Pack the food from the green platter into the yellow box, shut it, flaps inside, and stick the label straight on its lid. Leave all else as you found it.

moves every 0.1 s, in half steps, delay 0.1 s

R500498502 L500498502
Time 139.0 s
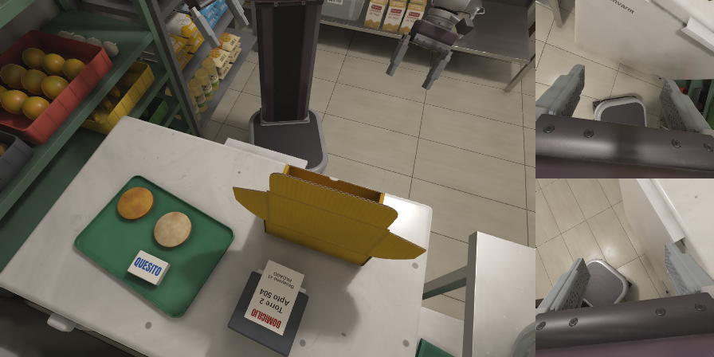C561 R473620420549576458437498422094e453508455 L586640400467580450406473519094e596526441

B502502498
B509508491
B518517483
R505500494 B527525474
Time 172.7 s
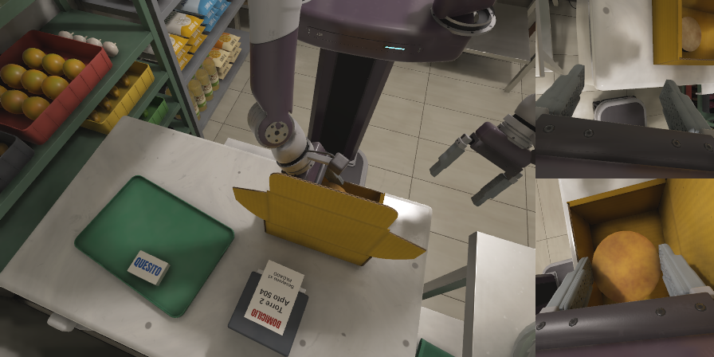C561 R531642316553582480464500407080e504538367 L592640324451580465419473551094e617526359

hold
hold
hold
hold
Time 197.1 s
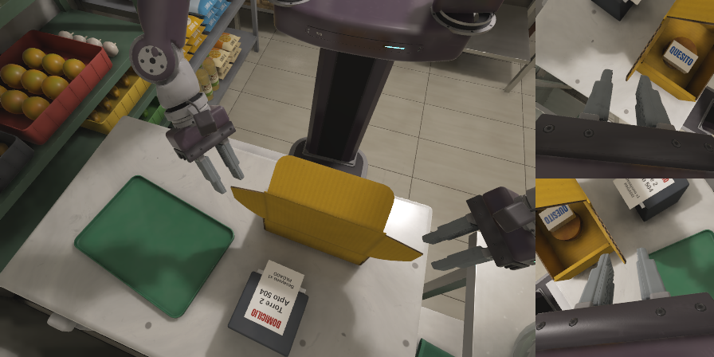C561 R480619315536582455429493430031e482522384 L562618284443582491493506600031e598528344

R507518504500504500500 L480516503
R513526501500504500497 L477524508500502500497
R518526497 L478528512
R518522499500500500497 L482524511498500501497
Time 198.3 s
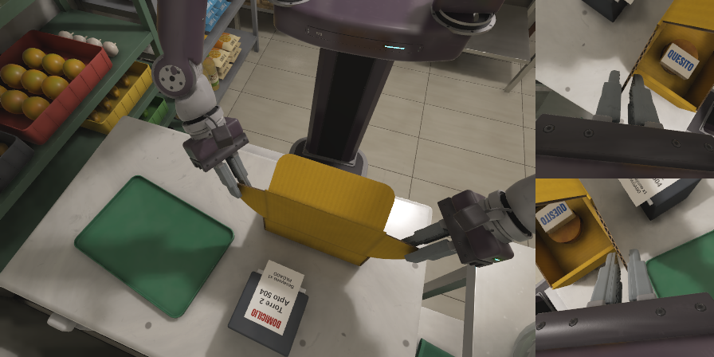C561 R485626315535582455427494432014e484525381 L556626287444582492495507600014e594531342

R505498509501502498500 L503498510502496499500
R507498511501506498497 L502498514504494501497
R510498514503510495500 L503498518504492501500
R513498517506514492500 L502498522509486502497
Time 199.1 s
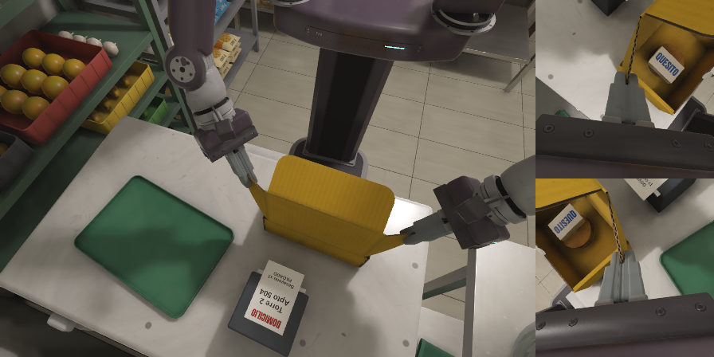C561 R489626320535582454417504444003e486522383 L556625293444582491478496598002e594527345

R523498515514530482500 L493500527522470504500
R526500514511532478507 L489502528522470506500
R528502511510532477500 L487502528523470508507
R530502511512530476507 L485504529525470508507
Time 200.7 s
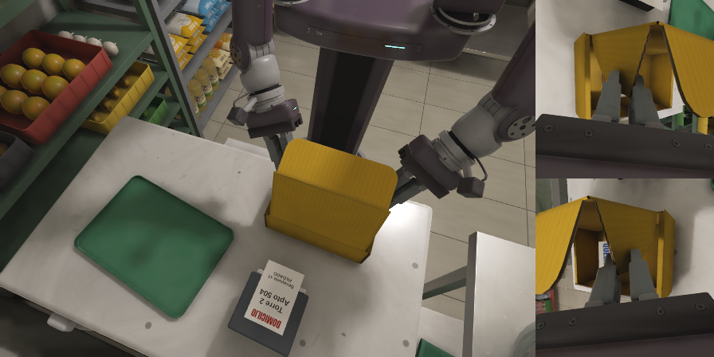C561 R508630329527573437413546516017e498524389 L549630312437573473426454548016e591524355

R508532521484492509500 L508532521482508503500
R505534519489490511500 L507534519484512500500
R503534518489488513500 L509536516483514498500
R502532516492486515500 L508534512482514496500
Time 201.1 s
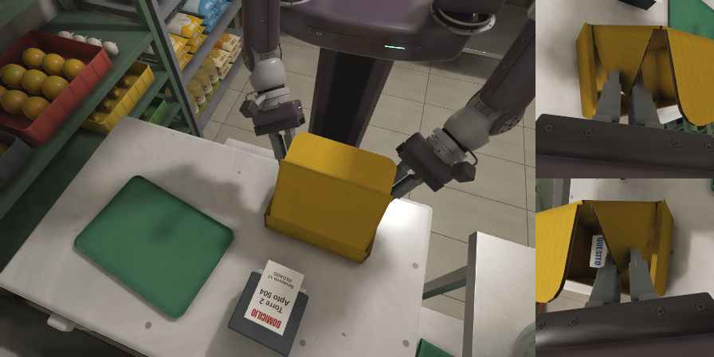C561 R509637333524567430409541508016e498531389 L551636316434567466429460558015e593530353

R501528512493486512500 L506528509484512496500
R502516508496490507500 L504516507493510496500
hold
L498500501500502500500
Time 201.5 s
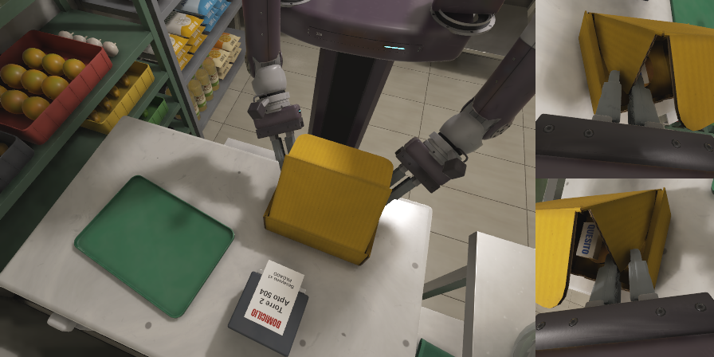C561 R509642336524565428405532498016e498536388 L553641318433566465433468567015e594536352

hold
hold
L499500502500500500540
L499500502500500500540
L499500502500502500540
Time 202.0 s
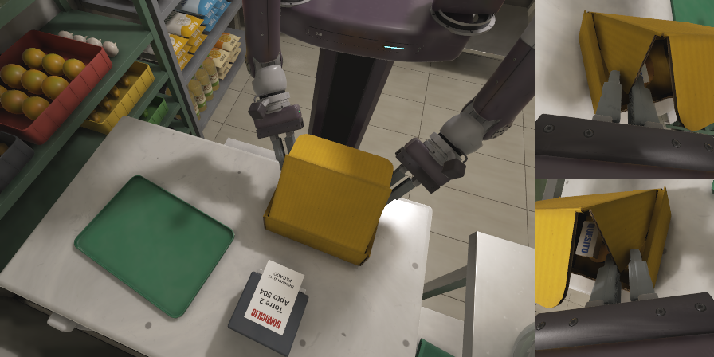C561 R509642336524565428405532498016e498536388 L553642318434566465433468567016e594536352

hold
L502496501
Re502506516 L515490508e501498498
L531482514
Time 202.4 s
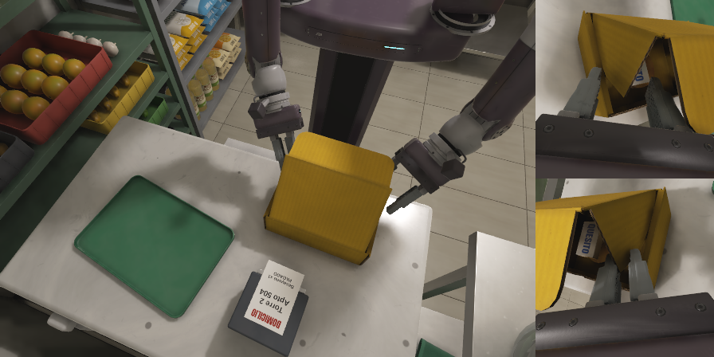C561 R509642336524565428405532498016e498536388 L553642318433566465433468568056e594536352

L546480508494510500500
L551482497486520495500
L547486489484526494500
L538484486481528493500
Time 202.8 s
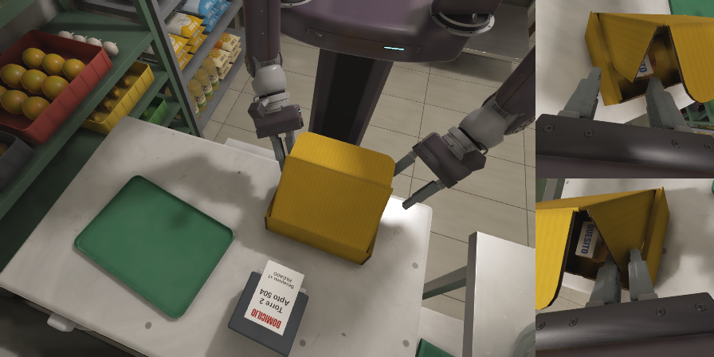C561 R509642336524565428405532498016e498537390 L561638319432565467438472573056e601533352

L525474485479528491500
L513462486479530491500
L504448482479530493500
L497442482481528493500
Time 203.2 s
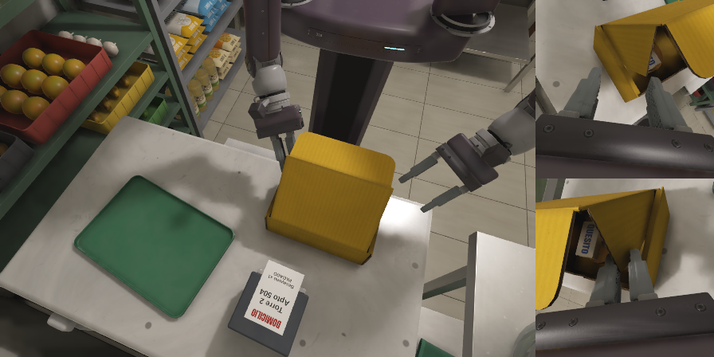C561 R509642336524565428405532498016e498537390 L567633316429565472454488588056e607529353

L492442486481528493500
L489444489481530493500
L481448493479530493500
L471454500479530493500
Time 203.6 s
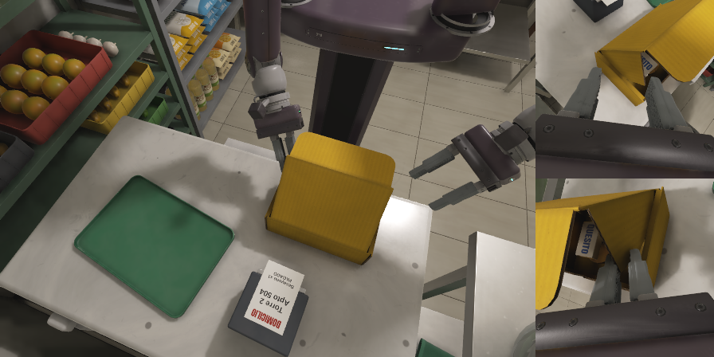C561 R509642336524565428405532498016e498537390 L566621313428566478474503597056e606522357

L454466512481530493500
L438476523481530493500
L424486533479530493500
L417492537479530493500
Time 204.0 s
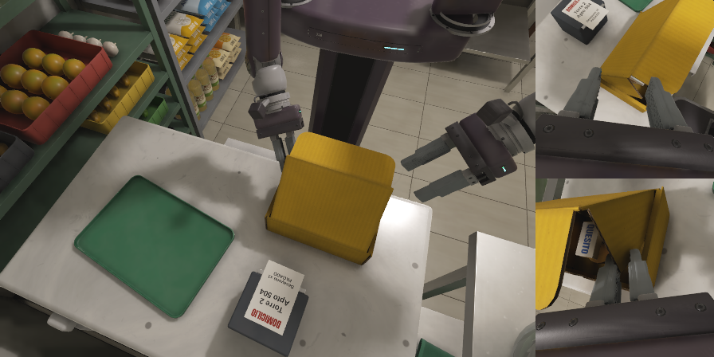C561 R509642336524565428405532498016e498537390 L556613314428567485497518598056e600517361

L411494540479530493500
L414496542482528495500
L422504542484524496500
L434514539488518495500
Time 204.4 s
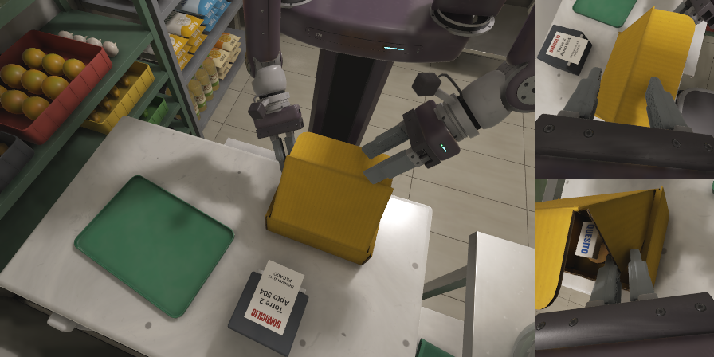C561 R509642336524565428405532498016e498537390 L538612322429569490519532593056e590515366

L449524532493510498500
L462532529496506499500
L483534523
L498534517
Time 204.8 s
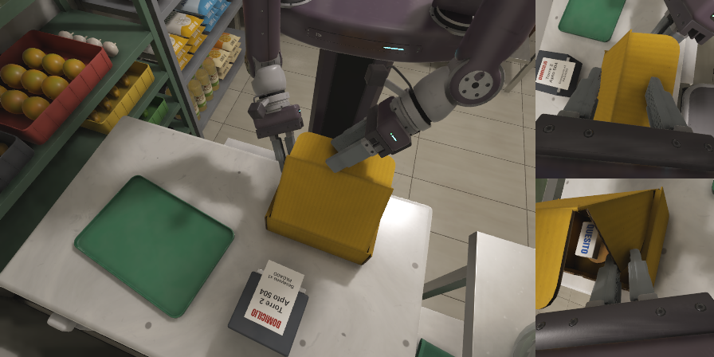C561 R509642336524565428405532498016e498537390 L526617329430571493528537588056e583518367

L502532508
L502528501
L502518499
hold
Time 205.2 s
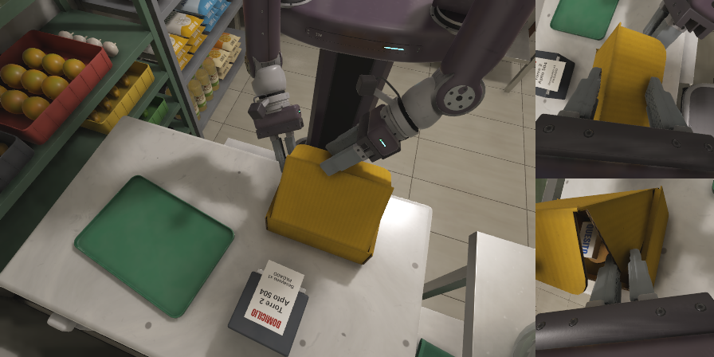C561 R509642336524565428405532498015e498537390 L525624331429570493529538588056e581523365

L501500502
hold
R502498501500500500516
hold
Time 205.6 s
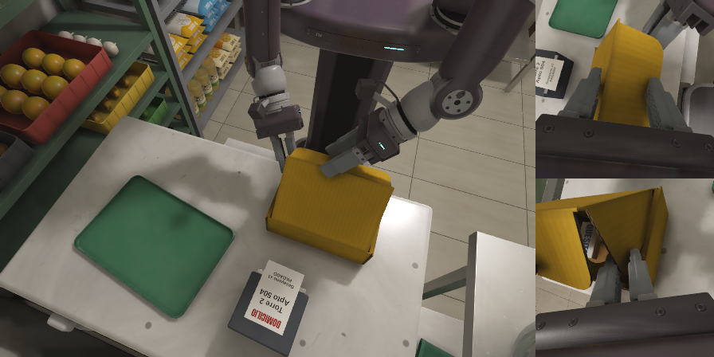C561 R509642336524565428405532498015e498537390 L525625331429571493529538588056e581523365

hold
hold
R499496502
R494488516
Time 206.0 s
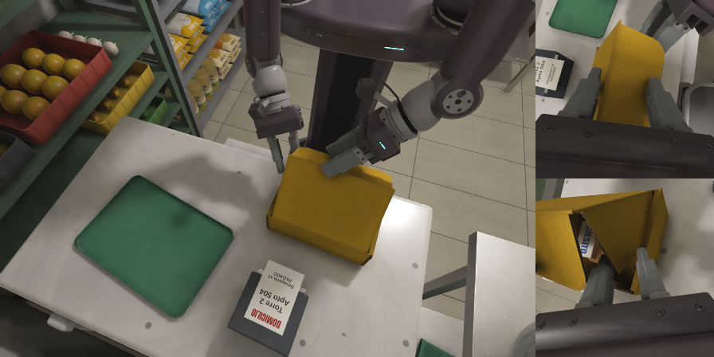C561 R509642336524566428405532498031e498537390 L526625331430571493529538588057e581523365

R484480533500498500500e488482534 Le499502496
R462480543506494500500e469476539 Le502508501
R443488536513490501500
R440496493521488501500
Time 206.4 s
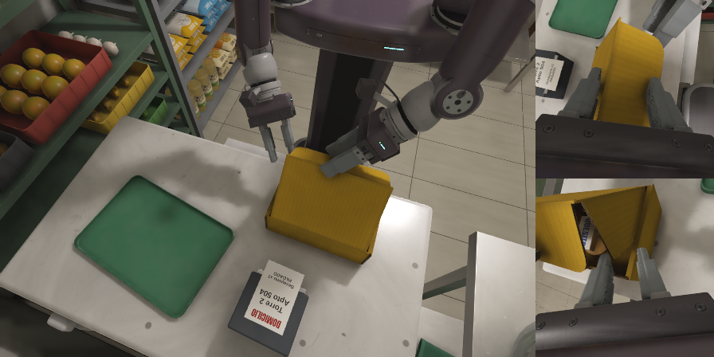C561 R504639342526568431405532496031e495533395 L526625331429570493529538588056e581523365

R448504444523486502500
R458508412523486502500
R467508401521486503500
R470506398519486503500
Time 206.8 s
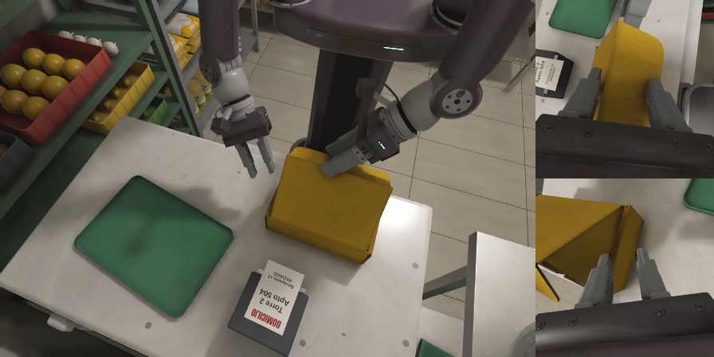C561 R493640330532578446406533491031e487531388 L525625331429571493529538588056e581523365

R477504399518488504500
R496506402518488504500
R521510407517488502500
R554512425515490502500
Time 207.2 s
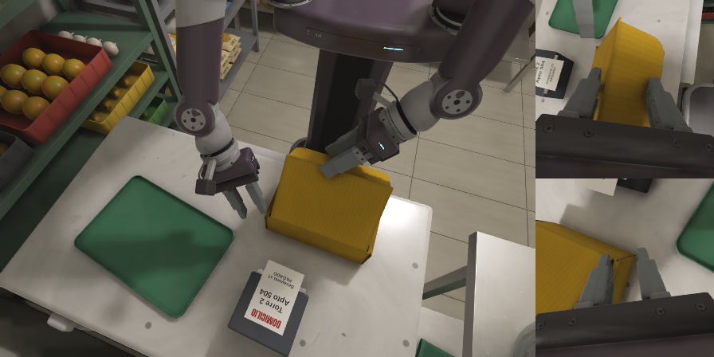C561 R490642308536585461407533486031e485537372 L525625331430571493529538588056e581523365

R581514447511492501500
R584526465506496500500
R567538480504498499500 L502502501
R544530503 L501512498498498501500
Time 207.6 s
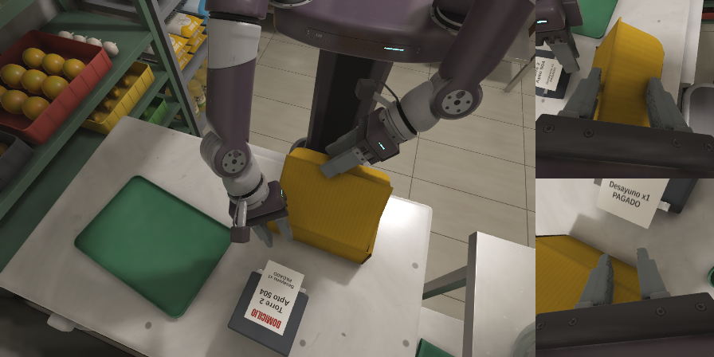C561 R505647297537588470407533484031e493546363 L525625331429570493529538588056e581523365

R529516521 L502522493
R514504521498500501500 L499526490498498501500
L499528488498498501500
L496530486
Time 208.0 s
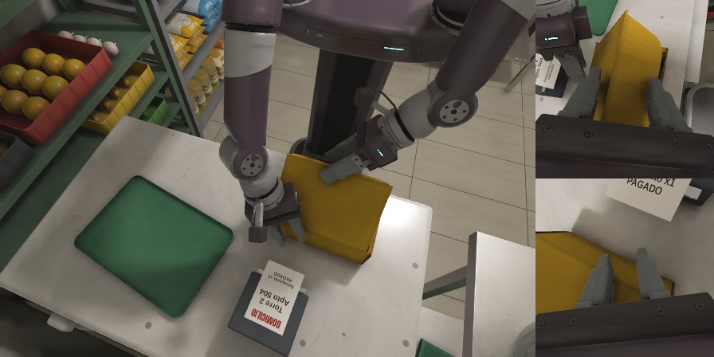C561 R510651300536588470407533484031e497547362 L525629329429570491527539588057e581527363

L497530488501498498500
L498530492505500497497
L499532496507500496500
L501532504511498495500
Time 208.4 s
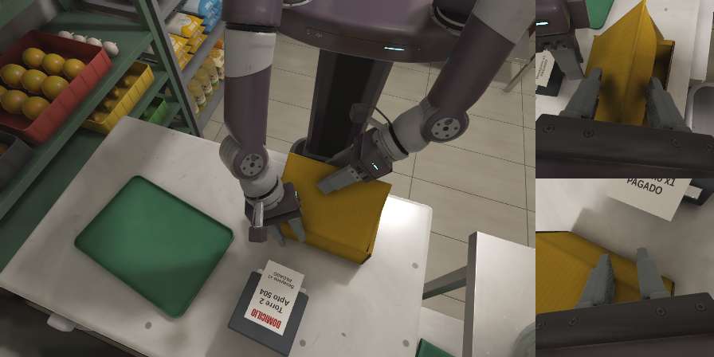C561 R510651300537588470407533484031e497547362 L525635327430571493528536589055e579532359

L503532510517498493500
L507528517519494493500
L509522518520488490500
L511518518522480488500
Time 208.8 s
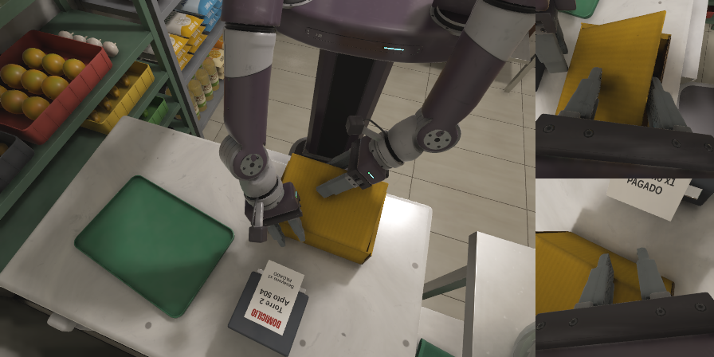C561 R510651300537588470407533484031e497547362 L525641329433574499526525593056e577535355

L511518518522472488500
L512520513524468489500
L513524511526468489497
L511524501524472489500
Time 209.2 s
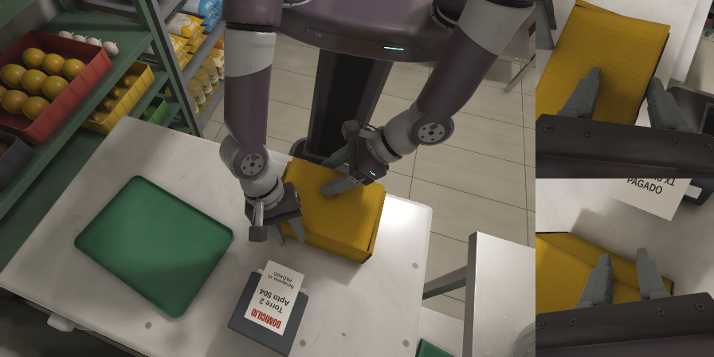C561 R510651300537588470407533484031e497547362 L528644331439579497510511599055e576534356

R502496501 L506520500516480491500
R499480498 L505518503509488495500
R495458495500502500500 L505516505506492498500
R483440513498510499500
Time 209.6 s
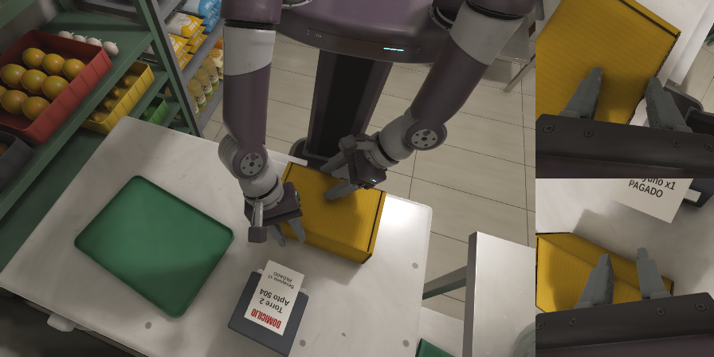C561 R510648299537588470407533484031e497546362 L528647331442582498498501600055e574536355

R470430533495520497500 L504506507
R458428553495528497500 L504488507
R455430564495532497500 L507468504
R455432570495534495500 L521454478
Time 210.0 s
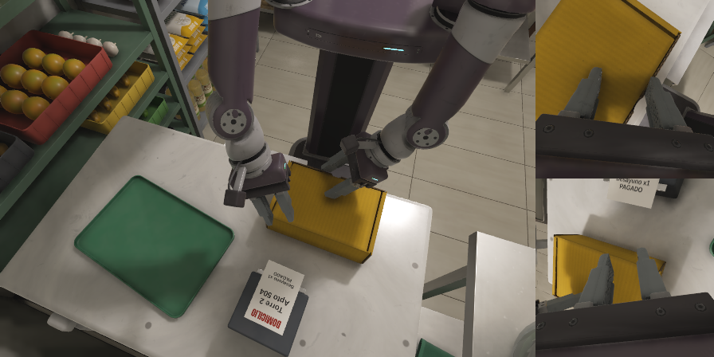C561 R502634306533586461406535498031e495533370 L529646331443582498497500600055e574535355

R453432571495534495500 L539456452
R452434569497534497500 L551464428
R454436566497534497500 L558474416
R458444561497530497500 L560478414
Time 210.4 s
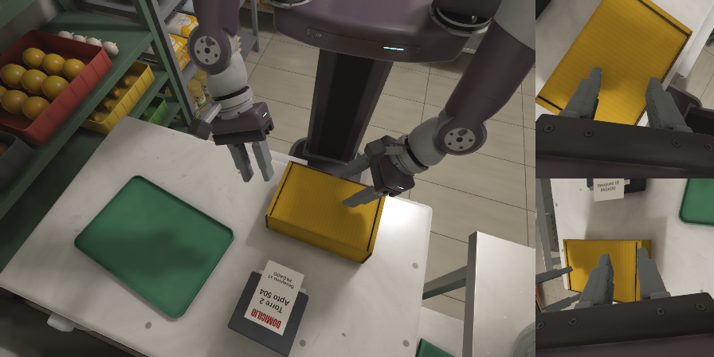C561 R492619321524583450410538520031e493517387 L537638320443582498497500600055e581529352

R467454553497526497500 L558478416
R482472532 L551480426
R493490512500506500500 L540484442
L524492465
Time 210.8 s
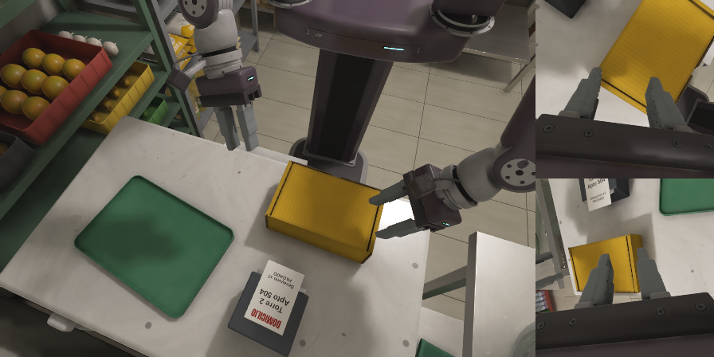C561 R486611330518582445414541532031e494509399 L549633303443582499497500600055e589531345

hold
L501498502
hold
hold
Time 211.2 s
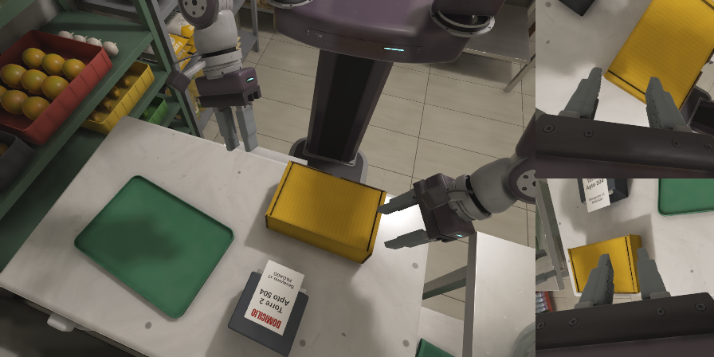C561 R486611329518582445415540533031e494509400 L551633300443582498497500600055e591531344

hold
R502502499501498502500
R501516498505490511500
R500538494509478527500
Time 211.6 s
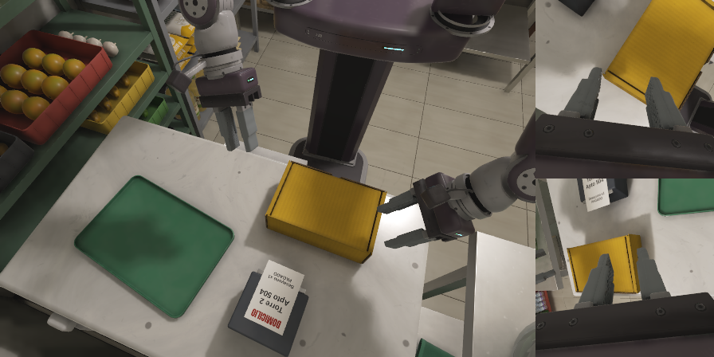C561 R486612329517582446414539532031e494509399 L551633300443582498497500600055e591531344

R498558484512464546500
R498574469515448564500
R501578450513434577500
R510570429506424585500
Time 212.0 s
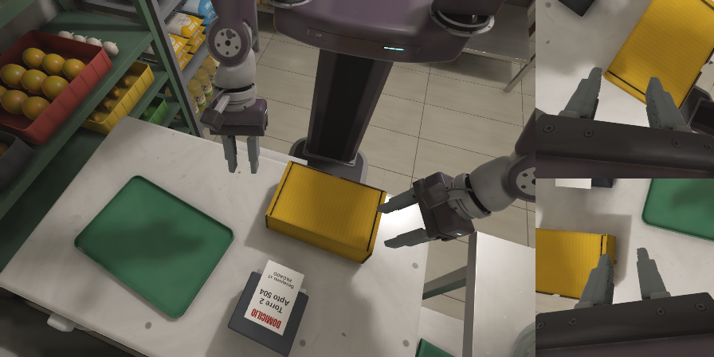C561 R486626324499591458400502505031e496515388 L551633300443582498497500600055e591531344

R530558411500418591500
R554540401491418589500
R577526401483422581500
R590514411479430568500e577574456
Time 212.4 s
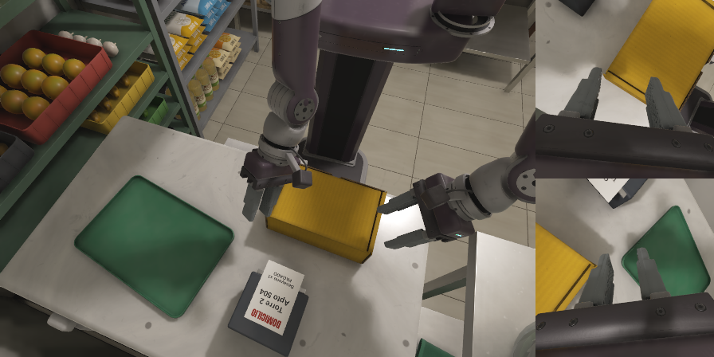C561 R494638305470580447432443453031e509529370 L551633300443582498497500600055e591531344

R588506433481444551500e565558466 Le499500496
R567502457484460533500
R538502481490478517500
R513498494
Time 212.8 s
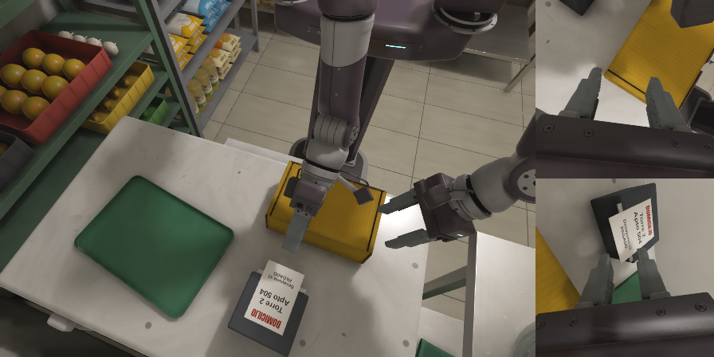C561 R510640292468562428474421444031e522541364 L551633300443582498497500600055e591531343

hold
hold
hold
hold
R492508492498500501519 L499498502500500500460
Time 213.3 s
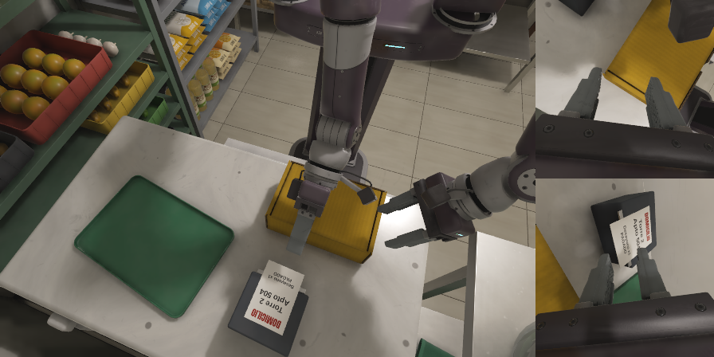C561 R510640292469561427476420444031e523542363 L551633300443582498497500600055e591531343

R485518481 L499498502500500500460
R483522474 L499498502500500500462
R483522474500502500500
R486520477
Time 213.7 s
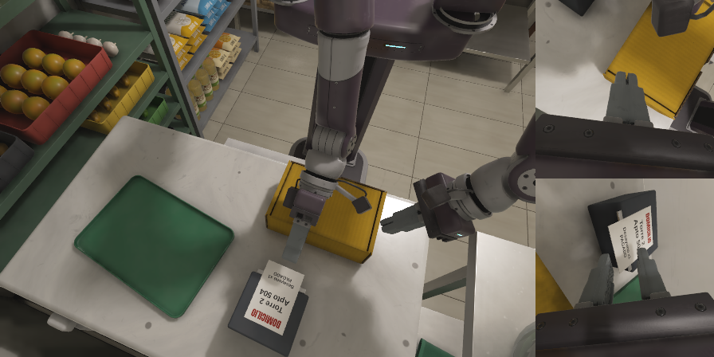C561 R508644288468560426476420445031e522547361 L551633300443582498497500600000e591531343

R488518480
R490516480
R491514482
R493508489
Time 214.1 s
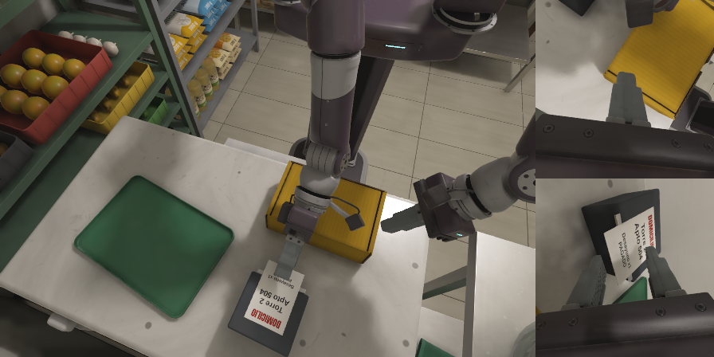C561 R505648282468560427476420445050e520553359 L551633300443582498497500600000e591531343

hold
hold
hold
hold
hold
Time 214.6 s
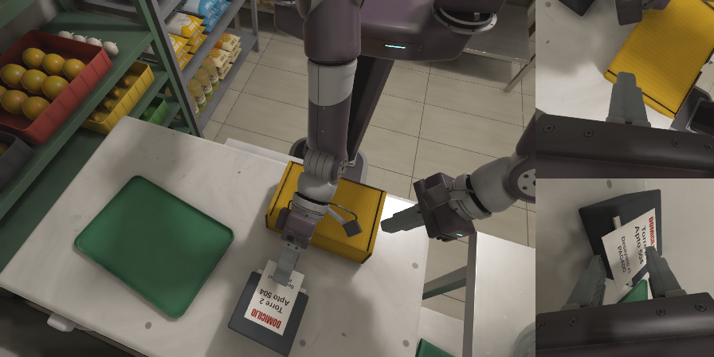C561 R505649281468560427476420445050e519555358 L551633300443582498497500600000e591531343

R499498502498500501460
R499498502498500501460
R501498502500500500470
hold
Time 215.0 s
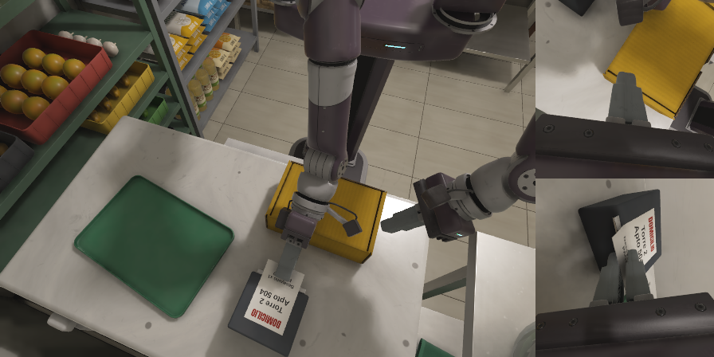C561 R505649281468560426476420445010e519555358 L551633300443582498497500600000e591531343

hold
R500510508
hold
hold
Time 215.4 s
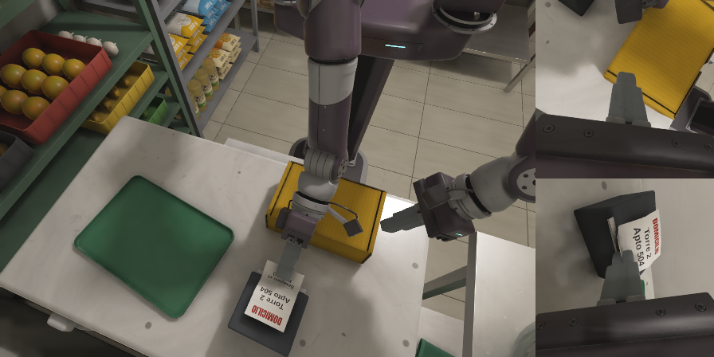C561 R504648280467558426476419447000e519554358 L551633300443582498497500600000e591531343

hold
R500498508
R500484508504498499500
R501464504494500502500
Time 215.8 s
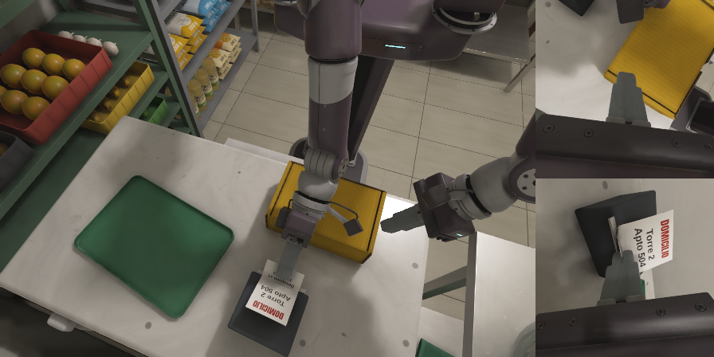C561 R505647281468559426476419446000e519554358 L551633300443582498497500600000e591531343

R499448504485500506500
R499438504478500510500
R501434504472500512500
R506434507468500513500
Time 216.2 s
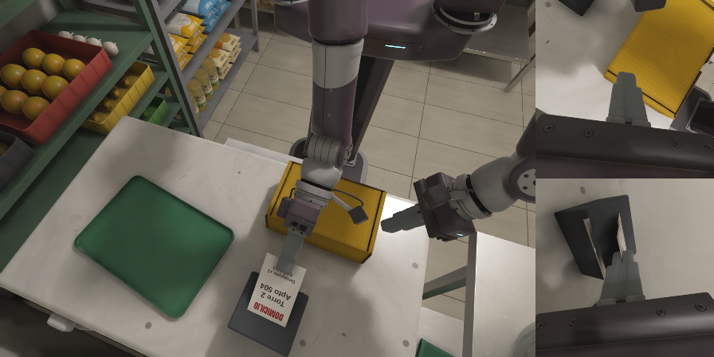C561 R505636281465548420481412456000e520548361 L551633300443582498497500600000e591531343

R513434511467498515500
R532446527472498512500
R552460546480498510500
R564476561487498506500
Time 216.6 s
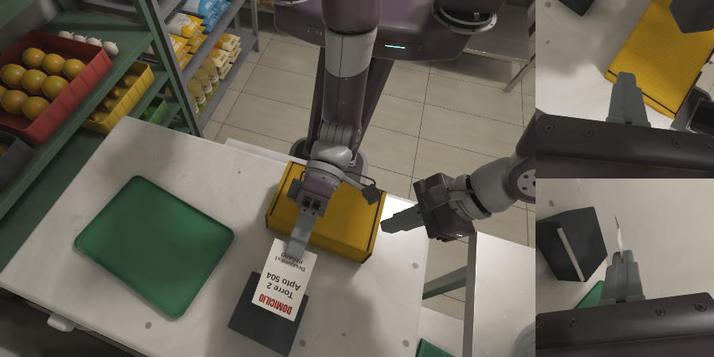C561 R510624285463527411489404475000e525546363 L551633300443582498497500600000e591531343

R569494571493498504500
R561508579
R548514586496498501500
R539520589
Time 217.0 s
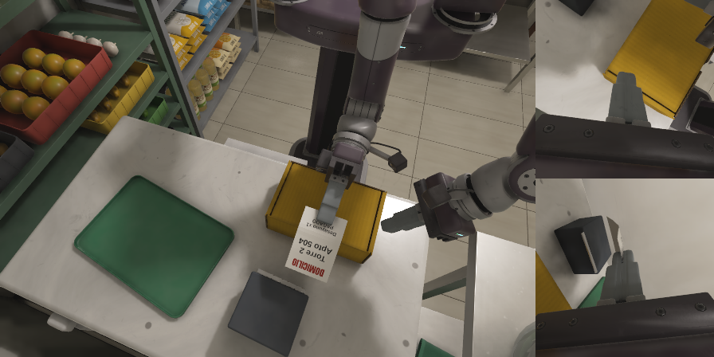C561 R523624300463522410492403479000e537544369 L551633300443582498497500600000e591531343

R530524587496498501500
R525528578
R521530569
R515528554
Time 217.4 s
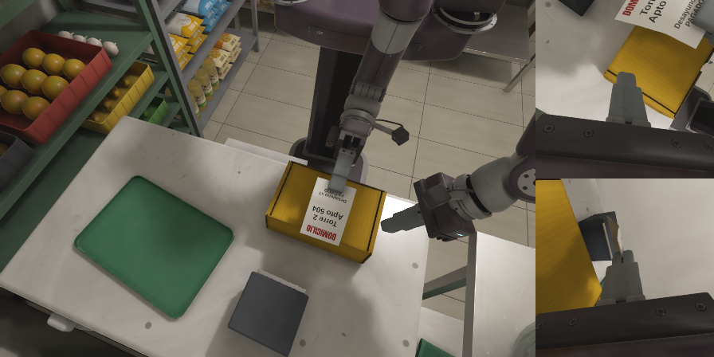C561 R530629317465520409493402481000e547548374 L551633300443582498497500600000e591531343

R509526541
R506514521
R500504508
hold
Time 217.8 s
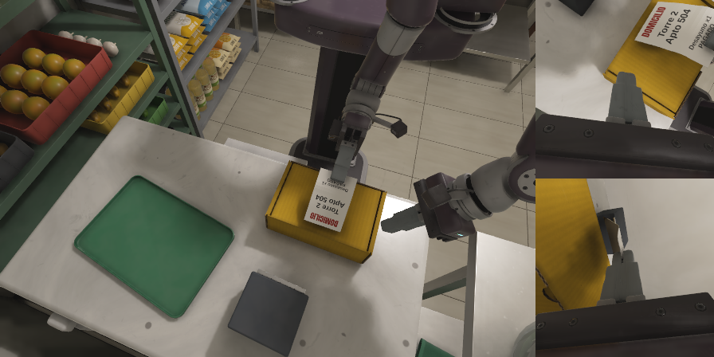C561 R532634324465520409493402481000e553553378 L551633300443582498497500600000e591531343

hold
R501512502 L474504511
R503524503 L449508518
R502528506 L432512523
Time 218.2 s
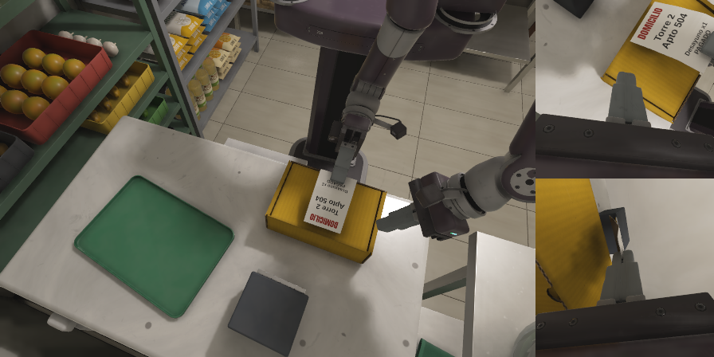C561 R532636324464520409493402481000e553554377 L548634301443582498497500600000e590531343

R500526508502500499500 L428512524
R500524508 L426514526
R500522508 L426514526
R502522508 L428518526498502501500
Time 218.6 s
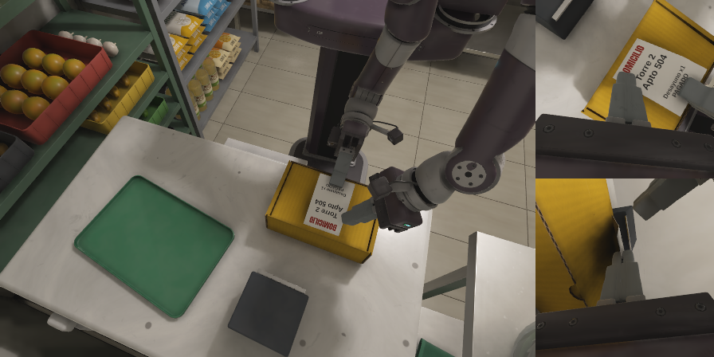C561 R533641325464521409492402480000e555560377 L532637306443582499497500600000e581533345

R502520508 L436522523
R502512506 L459530515
L483538507
L497534503
